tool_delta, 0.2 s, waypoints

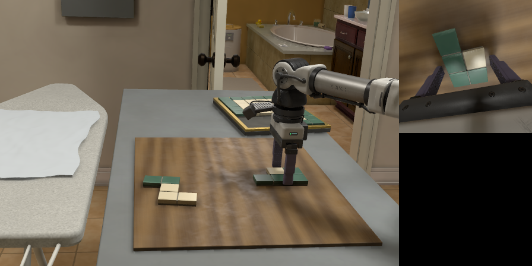R 207 465 1141, -1 100 0, -11 0 99, 92. Base. Camera 495, 1 32 95, 100 -4 0

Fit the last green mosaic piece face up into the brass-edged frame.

R500500500500500500473 B500500500
